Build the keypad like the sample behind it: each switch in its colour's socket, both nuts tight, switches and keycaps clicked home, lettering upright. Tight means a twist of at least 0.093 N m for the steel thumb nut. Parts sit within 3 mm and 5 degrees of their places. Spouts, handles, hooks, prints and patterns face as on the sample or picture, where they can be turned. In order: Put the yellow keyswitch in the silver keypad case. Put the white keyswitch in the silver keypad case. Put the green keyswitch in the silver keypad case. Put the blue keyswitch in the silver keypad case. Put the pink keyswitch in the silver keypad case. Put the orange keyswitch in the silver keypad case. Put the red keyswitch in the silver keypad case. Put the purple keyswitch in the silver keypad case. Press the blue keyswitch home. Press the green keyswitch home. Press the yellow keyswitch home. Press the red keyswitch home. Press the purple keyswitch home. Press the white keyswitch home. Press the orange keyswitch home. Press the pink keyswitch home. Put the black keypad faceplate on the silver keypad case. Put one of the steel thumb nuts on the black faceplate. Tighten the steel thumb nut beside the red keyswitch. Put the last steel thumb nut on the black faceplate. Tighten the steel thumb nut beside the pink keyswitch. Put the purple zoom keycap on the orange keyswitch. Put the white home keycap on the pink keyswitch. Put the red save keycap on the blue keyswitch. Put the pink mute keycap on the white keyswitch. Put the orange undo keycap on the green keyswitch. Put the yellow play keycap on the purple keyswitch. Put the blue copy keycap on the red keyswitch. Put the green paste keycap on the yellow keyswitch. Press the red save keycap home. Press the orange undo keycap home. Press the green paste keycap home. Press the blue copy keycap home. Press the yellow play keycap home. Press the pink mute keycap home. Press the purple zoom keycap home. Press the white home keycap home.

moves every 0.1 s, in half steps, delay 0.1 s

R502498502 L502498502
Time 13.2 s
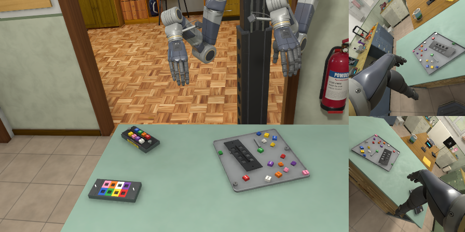C534 R491635526500600500509500400096t515488623i521606624m504606625r487607622l472604602e516639593 L581627507500600500492500600096t515512623i521394624m504394625r487393622l472396602e615632573

B499498503
B498491510
B496482520
B494474530
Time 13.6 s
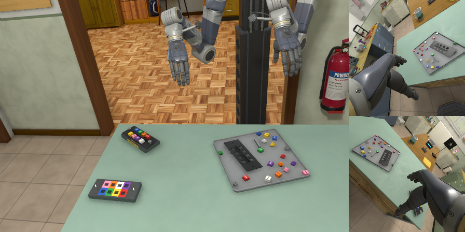C534 R491634523500600500512500401096t515488623i521606624m504606625r487607622l472604602e513639591 L582627507500600500488500599096t515512623i521394624m504394625r487393622l472396602e612632574

B492466539
B491459548
B490453555
B489448560
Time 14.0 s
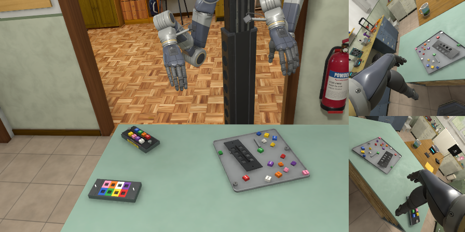C534 R485635510500600500528500404096t515488623i521606624m504606625r487607622l472604602e499639583 L578627509500600500472500596096t515512623i521394624m504394625r487393622l472396602e600632580

B489444564
B489441567
B488440569
B488440569
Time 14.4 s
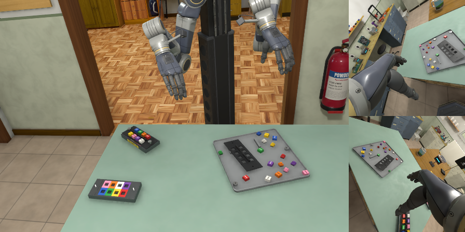C534 R482635494500600500545500411096t515488623i521606624m504606625r487607622l472604602e481639566 L573627511500600500455500589096t515512623i521394624m504394625r487393622l472396602e580632585

B489441568
L502500504 B489444565
B489448560
B490453554
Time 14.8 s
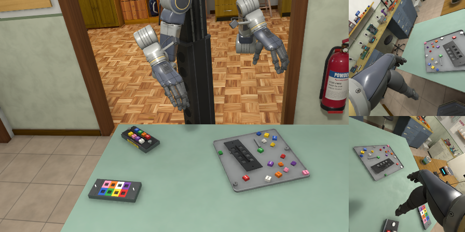C534 R483635477500600500562500422096t515488623i521606624m504606625r487607622l472604602e467639547 L568628511500600500438500578096t515512623i521394624m504394625r487393622l472396602e560632585

B492459548
B493467540
B494474530
B495482521
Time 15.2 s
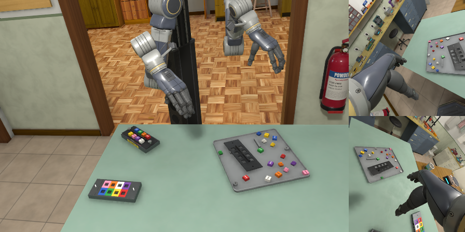C534 R485635466500600500572500430096t515488623i521606624m504606625r487607622l472604602e461639534 L566628511500600500429500570096t515512623i521394624m504394625r487393622l472396602e548633584

B498491511
hold
hold
hold
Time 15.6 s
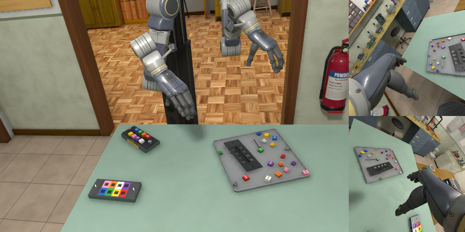C534 R486635465500600500573500432096t515488623i521606624m504606625r487607622l472604602e460639532 L566628512500600500427500569096t515512623i521394624m504394625r487393622l472396602e547633583

hold
hold
hold
hold
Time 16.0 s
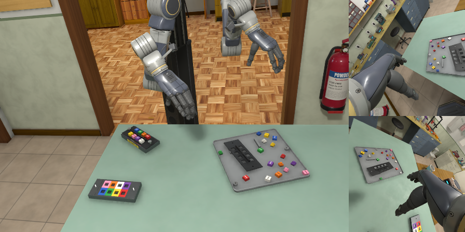C534 R486635465500600500573500431096t515488623i521606624m504606625r487607622l472604602e460639532 L565627511500600500427500569096t515512623i521394624m504394625r487393622l472396602e547632583

hold
L500500504
R500506504e500508500 L500506502e500508500
R498520502e500520500 L498520502e500520498
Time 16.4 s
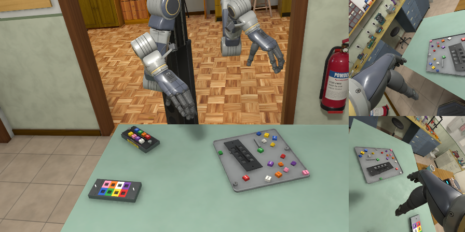C534 R486635465500600500573500432096t515488623i521606624m504606625r487607622l472604602e460640532 L566628511500600500427500569096t515512623i521394624m504394625r487393622l472396602e547633583

R498534502e500534500 L500534504e500534500
R500544502e502542502 L500544504e500542502
R500548502e506544506 L500548502e500544504
R500546504e506542506 L500546502e500542504
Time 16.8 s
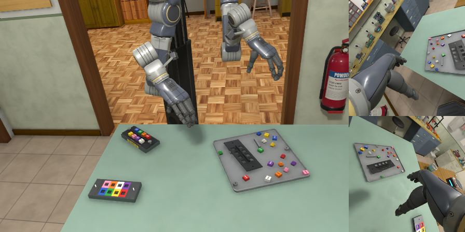C534 R486645465500600500573500432096t515488623i521606624m504606625r487607622l472604602e461648533 L566638511500600500427500569096t515512623i521394624m504394625r487393622l472396602e547642584

R500540504e502540502 L500542504e500540502
R500536502e498540498 L500538504e500540500
R500536502e496538496 L498536502e500538498
R500538502e498540498 L498538502e500538498
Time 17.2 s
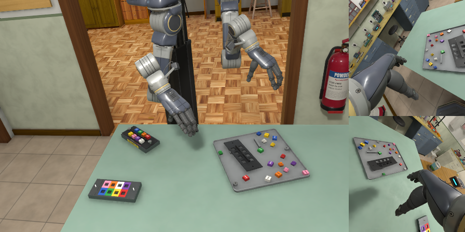C534 R486654465500600500573500432096t515488623i521606624m504606625r487607622l472604602e461657533 L566647511500600500427500569096t515512623i521394624m504394625r487393622l472396602e547651585

R500538502e500540498 L500538502e500540498
R500536504e500540498 L500538504e500540498
R500536504e498540498 L500536504e500540498
R500530502e491538493 L500530504e500536494
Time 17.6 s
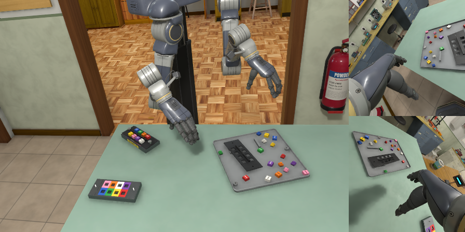C534 R486663465500600500573500432096t515488623i521606624m504606625r487607622l472604602e461666533 L566656511500600500427500569096t515512623i521394624m504394625r487393622l472396602e547660584

R498518502e489528491 L500518502e499526490
hold
hold
hold
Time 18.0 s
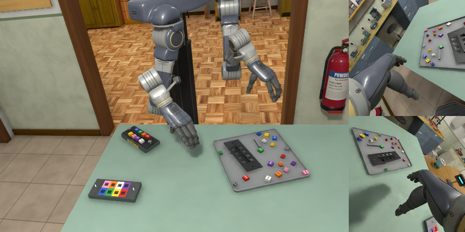C534 R486666465500600500573500432096t515488623i521606624m504606625r487607622l472604602e460670532 L566658511500600500427500569096t515512623i521394624m504394625r487393622l472396602e547663583

hold
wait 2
Ri498500500m500487500r500495501
Ri496500500m500461491r500472499l501485506
Ri495500500m501443468r501440477l505454502
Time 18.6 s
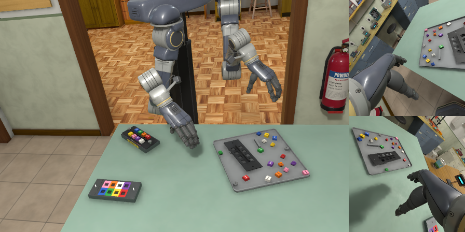C534 R486666465500600500573500432096t515488623i520606624m504599625r487604622l472604602e460670532 L566658511500600500427500569096t515512623i521394624m504394625r487393622l472396602e547663583

Rm502453453r502441452l507436478
Ri498500500m502476459r505465447l506452454
Rr502491467l504480458
Rl501499479
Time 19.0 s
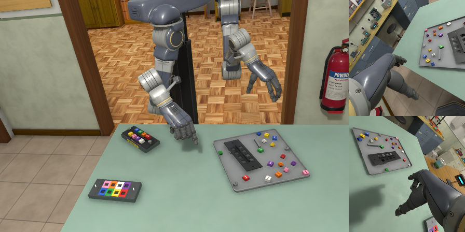C534 R486666465500600500573500432072t515488623i516605624m506544576r490540570l478538567e460670532 L566658511500600500427500569096t515512623i521394624m504394625r487393622l472396602e547663583

Rr500501497l500502494
R502498502t500506501i499494501r500500498l501501496 L500498504
R504498502500498500500t500512501i499489501 L503498508
R510498501500496500500t500513501i500488501e510502493 L509500517
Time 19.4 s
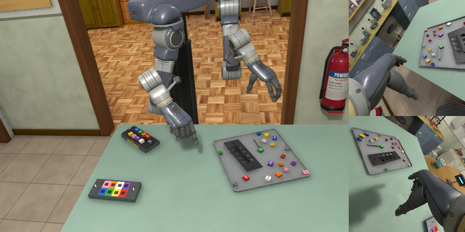C534 R486666465500600500573500432067t515491624i515602625m506544575r490540566l479539561e460670532 L566658512500600500427500569096t515512623i521394624m504394625r487393622l472396602e547663583

R520498501500492500500t500511498i500487494e513502491 L520500533
R528500500500490500500t500511492i500487487e505500490 L531500550
R530500498500490500500t500513484i501487483 L543500567
R532498498500488500500t500511485i501490488 L549500579
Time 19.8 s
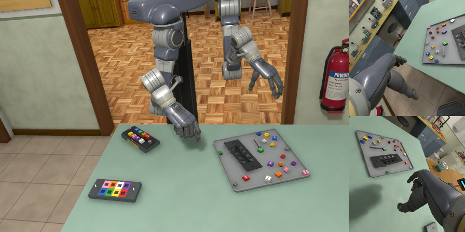C534 R491666464500600501577500436041t515508620i515583616m506544575r490540566l479539560e461670529 L571658520500600500427500569096t515512623i521394624m504394625r487393622l472396602e549667590

R532498498498486500500t501511489i502490494 L552498583
R532498498498488500500t501511496i501490499 L552498583
R532498498500488500500t501510498i501490500e489494485 L552500583
R532498500500488498500t501509499i500495500e487492483 L552500583
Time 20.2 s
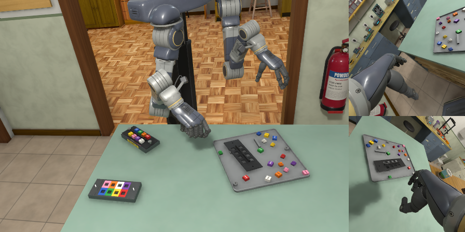C534 R498666463500600500583500444020t516522607i517570608m506544575r490540566l479539560e460668526 L582658538500600500427500569096t515512623i521394624m504394625r487393622l472396602e552670600

R532498500500488498500t500503500i500499500 L552500585
R532498498500488500500t500502499i501493497m500500498r500501498l500500499 L552500583
R532500498498488500500t500499500i500498500m500500499r500501500l500499500 L552500581
R532500498498488500500t501502500 L547500575
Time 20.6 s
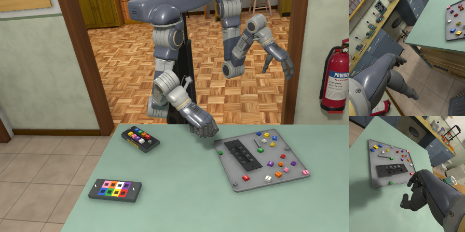C534 R505666463500600500588500452011t517528606i518564607m506543574r490540565l479539559e459667522 L594658556500600500427500569096t515512623i521394624m504394625r487393622l472396602e553672608

R532498498500488500500t501505499i501495499r499500500l500500499 L538498564
R532498498500488500500t500501500i500501500m500500501r500500501l500501500 L527498546
R530498498500488498500t500501500 L516500527
R530498498500488498500t500499501l500500501 L507500514
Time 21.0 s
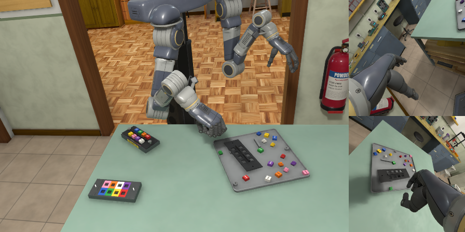C534 R513666462500600500592500461008t517530606i518562607m506543574r490540566l479539559e459665517 L602658568500600500427500569096t515512623i521394624m504394625r487393622l472396602e553673610

R532498496500488500500
R532498498498488500500
R532500498498488500500
R532500498500488500500
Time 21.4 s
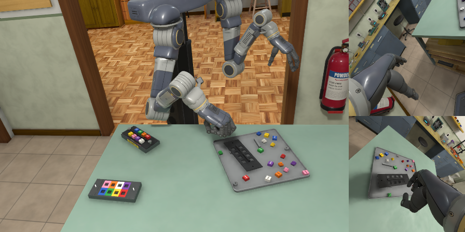C534 R520666461500600500595500470009t518530607i518565607m506543574r490541566l478539560e460663512 L602658569500600500427500569096t515512623i521394624m504394625r487393622l472396602e553673610

R530498498500488498500
R530498498500488498500
R532500498500488500500
R530502498500488500500
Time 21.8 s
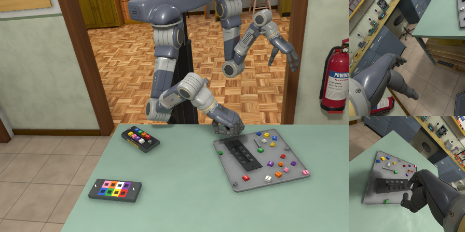C534 R527666460500600500598500479009t518530607i518565607m506543574r490541566l478539560e461661507 L602658569500600500427500569096t515512623i521394624m504394625r487393622l472396602e553673610

R524508500500490500500 L500500502
R516514501498494500500
R508512501
R502508502500498498500
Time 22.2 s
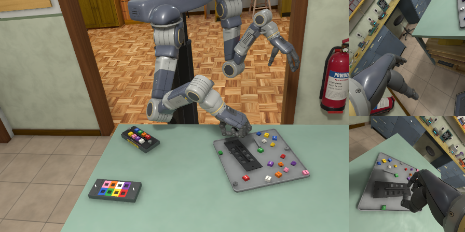C534 R532668459499600500599500485009t518530607i518565607m506543574r490541566l478539560e463661506 L602658569500600500427500569096t515512623i521394624m504394625r487393622l472396602e553673610

hold
hold
hold
hold
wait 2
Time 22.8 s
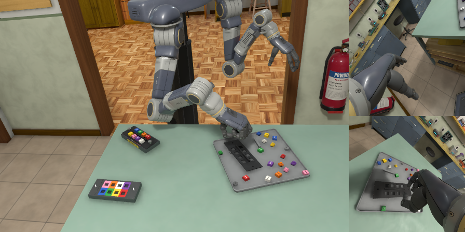C534 R532669459500600500599500486009t518530607i518565607m506543574r490541566l478539560e463661506 L602658569500600500427500569096t515512623i521394624m504394625r487393622l472396602e553673610

hold
R500498502
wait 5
R498498504 L498498504
hold
hold
R500498502 L500500502
hold
hold
R508498505500494500500
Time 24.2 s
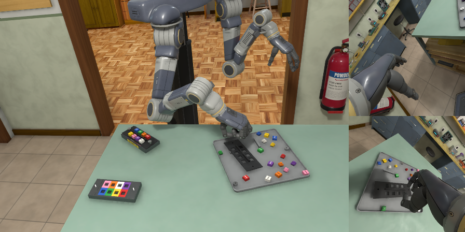C534 R532669459500600500599500486009t518530607i518565607m506543574r490541566l478539560e463661506 L602658569500600500427500569096t515512623i521394624m504394625r487393622l472396602e553673610

R521498509500486500500
R545498515500468500500e510478465
R570498521500452500500
R582500524498444500500
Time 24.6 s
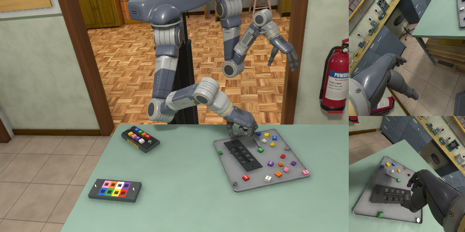C534 R541669462500600501600500509009t518530607i518565607m506543574r490541566l478539560e466656499 L602658569500600500427500569096t515512623i521394624m504394625r487393622l472396602e553672610

R586506526498440500500
R586524526500440500500
R584546524500442498500
R572564521500450498500
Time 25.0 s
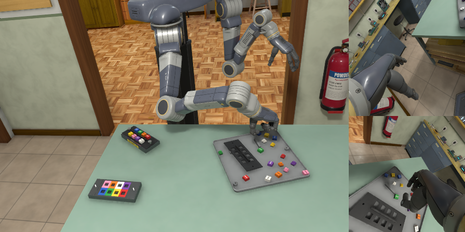C534 R561675468500600500585500553009t518530607i518565607m506543574r490541566l478539560e480649489 L602658569500600500427500569096t515512623i521394624m504394625r487393622l472396602e553673610

R555570518500462498500
R529552512500478498500
R508528503
R500510502
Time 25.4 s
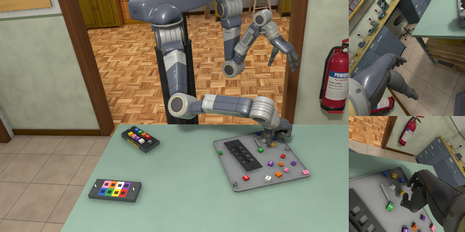C534 R569686470500600500573500568009t518530607i518565607m506543574r490541566l478539560e488648488 L602658569500600500427500569096t515512623i521394624m504394625r487393622l472396602e553673610

R498502502498500500500
hold
hold
hold
hold
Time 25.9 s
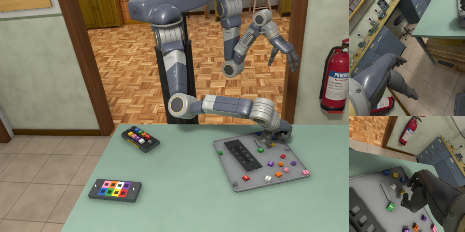C534 R569687470500600500573500568009t518530607i518565607m506543574r490541566l478539560e488648488 L602658569500600500427500569096t515512623i521394624m504394625r487393622l472396602e553673610

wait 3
R500502502500498500500
R498508502500496500500
R498516500500496500500
R498524500
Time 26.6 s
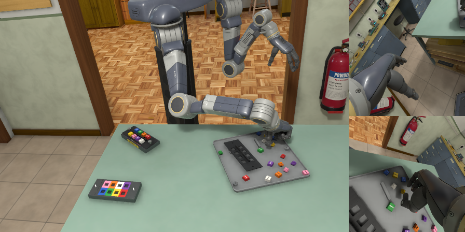C534 R568688470500600500572500569009t518530607i518565607m506543574r490541566l478539560e488648488 L602658569500600500427500569096t515512623i521394624m504394625r487393622l472396602e553673610

R498520502
R498512502
R500504502
hold
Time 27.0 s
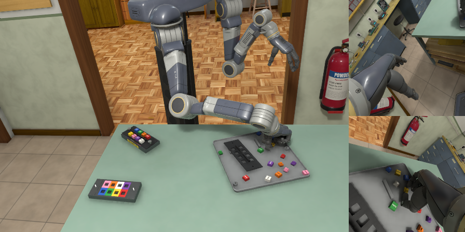C534 R568692470500600500572500570009t518530607i518565607m506543574r490541566l478539560e488649489 L602658569500600500427500569096t515512623i521394624m504394625r487393622l472396602e553673610

hold
hold
Rt500505500i500496501
hold
Ri500495500
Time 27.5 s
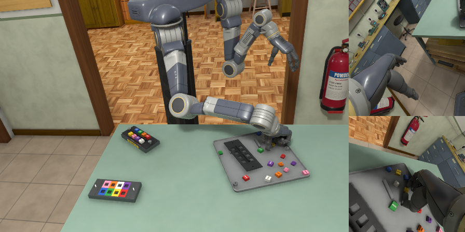C534 R568692470500600500572500570005t518533607i518562608m506543574r490541566l478539560e488649489 L602658569500600500427500569096t515512623i521394624m504394625r487393622l472396602e553673610

Ri501494500
hold
Rt500498499i500499499
Rt500501498i500498498m500500498r500500498l501500499
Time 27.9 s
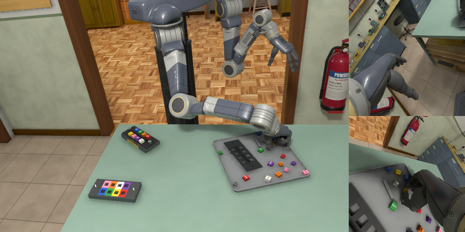C534 R569692470500600500572500570003t517533607i518559609m506543574r490541566l478539560e488649489 L602658569500600500427500569096t515512623i521394624m504394625r487393622l472396602e553673610

Rm500500497r500500497l501500497
Rt501504498i501497498m500500497
Ri501496499m500500497r500500497
Rm500500497r500500497l500500498
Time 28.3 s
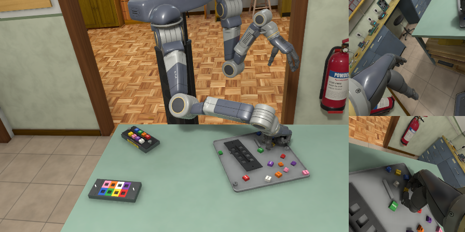C534 R568692470500600500572500570003t518534606i519559608m507543570r490540563l479539557e488649489 L602658569500600500427500569096t515512623i521394624m504394625r487393622l472396602e553673610

Rt500504499m500500497l500500498
Rt500505498i501495498m500500497r500500497l500500498
R498494502t500506497i501494497m500500497r500500497l500501498
R498486502
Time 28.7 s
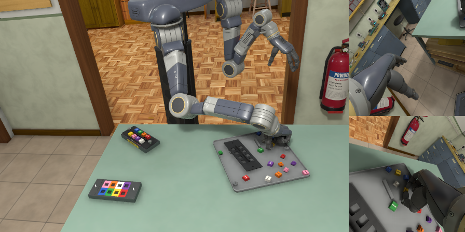C534 R568692470500600500572500570003t518534606i519558608m507544567r490540560l479540554e488649489 L602658569500600500427500569096t515512623i521394624m504394625r487393622l472396602e553673610

R488466499500504498500t501507497i501493497m500500497r500501498l501501498e485494491
R469442492500514498500e465496492
R439436484500530498500m500501498r500501498l500501498
R406446474500546496500
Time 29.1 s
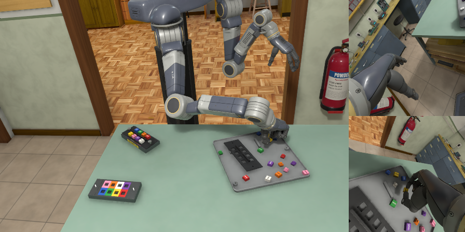C534 R561681467501600499580499560003t518534606i519558609m507544564r491541558l479541552e480649489 L602658569500600500427500569096t515512623i521394624m504394625r487393622l472396602e553673610

R386466470500556496500
R382486468500560496500m500501499r499501499l500501499
R381498466498560496500
R381500466498560496500
